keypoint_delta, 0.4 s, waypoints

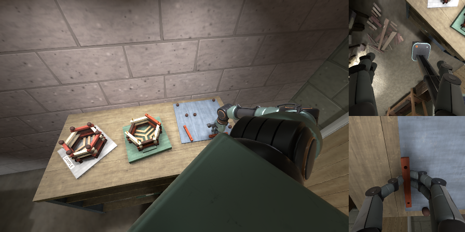R 278 780 488, 0 100 0, -17 0 99, 9, tips 0 -14 144, 12 12 146, -12 12 146. L -481 241 -94, 0 100 0, 71 0 71, 126, tips 0 75 145, 12 -74 147, -12 -74 147. Base. Head -45 50. Camera 1683, 0 77 64, 100 0 0

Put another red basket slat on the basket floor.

R457464503498500508501500490t500524487i500481491m500481491 L500500499500500501500500501 B500500500 E501500
